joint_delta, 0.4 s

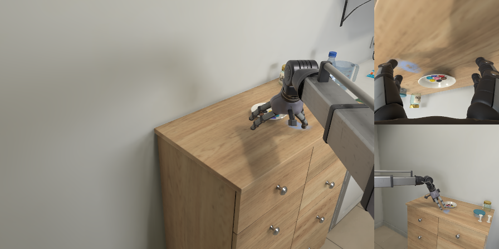R joints 66 149 140 1 -62 -91, 417 -804 901, 20 -42 -89, 91 42 1, 126, tips 18 -84 141, 18 84 141, -18 84 141, -18 -83 141. Torso joints 788. Camera 333 133 1424, 35 -79 -51, -92 -39 -2

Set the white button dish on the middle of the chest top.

R500488488500503500500t500499500i500500500m500499501r500500500 T501
